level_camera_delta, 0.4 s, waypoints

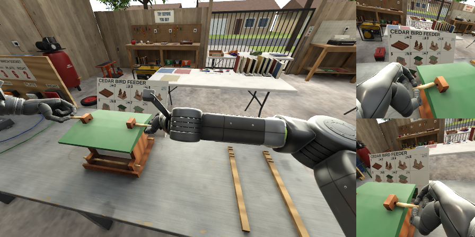R -112 299 346, -71 68 16, 21 0 98, 0, tips 17 35 106, 19 55 108, 6 44 66, -10 42 59, -22 41 54. L -435 296 403, 69 72 -9, -12 0 -99, 0, tips 18 -34 107, 19 -54 108, 6 -45 62, -10 -43 56, -22 -42 51. Base. Head 10 31. Camera 493, -1 60 80, 100 1 0

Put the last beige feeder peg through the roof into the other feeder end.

R486502503500500501500t501503499i500497498m500500500r500500500l501500499 L503502499500512501499t501493496i501507495m500500500r500500500l500500501 B500500500 E499500
